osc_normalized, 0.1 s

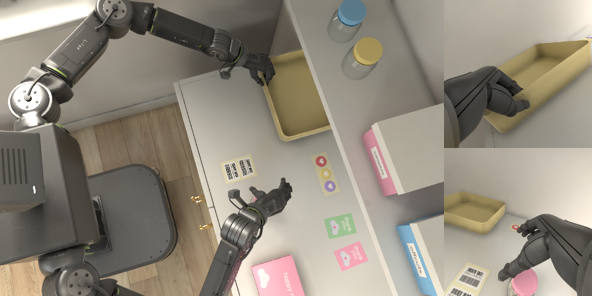R 572 -107 124, 12 52 -85, 99 -6 10, 76, tips 13 -5 105, 17 83 106, 3 83 105, -11 84 102, -23 83 88. L 677 213 42, 21 -38 -90, -93 20 -30, 0, tips 17 -29 105, 22 -41 105, 3 -41 103, -10 -39 103, -23 -41 92. Camera 409 -207 1203, 7 21 -97, 96 -28 0

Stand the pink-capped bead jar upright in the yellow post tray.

[-0.034, -0.060, -0.011, 0.006, 0.015, -0.023, -0.89, 0.000, 0.000, 0.000, 0.000, 0.000, 0.000, 0.000, 0.000, 0.000, 0.000, 0.000, 0.000, 0.000, 0.000, 0.000, 0.000, 0.000, 0.000, 0.000, 0.000, 0.000, 0.99, 0.000, 0.000, 0.000, 0.000, 0.000, 0.000, 0.000, 0.000, 0.000, 0.000, 0.000, 0.000, 0.000, 0.000, 0.000]
